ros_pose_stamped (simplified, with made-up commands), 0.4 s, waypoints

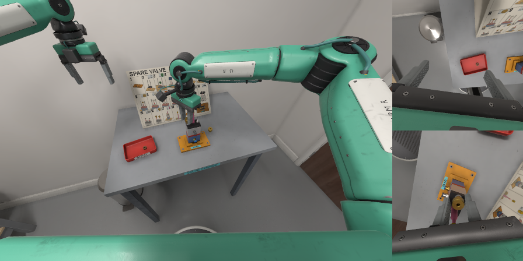R 553 34 167, 1 1 -100, 67 74 1, 29. L 625 378 302, 0 0 -100, 0 -100 0, 110. Camera 136 1 529, 69 -1 -72, -1 -100 0
right_pose: {position: {x: 0.5526, y: 0.0344, z: 0.1668}, orientation: {x: 0.362, y: 0.932, z: 0.004, w: 0.001}}
right_gripper: {position: 0.0289}
left_pose: {position: {x: 0.6250, y: 0.3781, z: 0.3018}, orientation: {x: 1.000, y: 0.000, z: -0.001, w: 0.001}}
left_gripper: {position: 0.1100}

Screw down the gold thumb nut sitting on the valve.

right_pose: {position: {x: 0.5522, y: 0.0316, z: 0.1666}, orientation: {x: 0.157, y: 0.988, z: 0.002, w: 0.000}}
right_gripper: {position: 0.0284}
left_pose: {position: {x: 0.6251, y: 0.3778, z: 0.3018}, orientation: {x: 1.000, y: 0.000, z: -0.001, w: 0.000}}
